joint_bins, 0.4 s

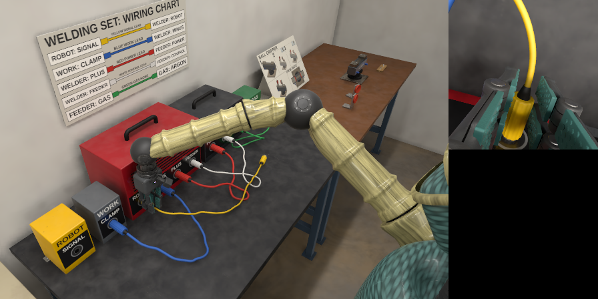R joints 120 9 51 73 -51 -69 43, 880 45 73, 4 1 -100, -7 100 1, 21. Torso joints 469. Base. Camera 147 524 932, 52 -61 -60, -76 -64 0

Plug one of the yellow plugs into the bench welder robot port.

129 129 128 130 127 128 129 0 128 128 128 128
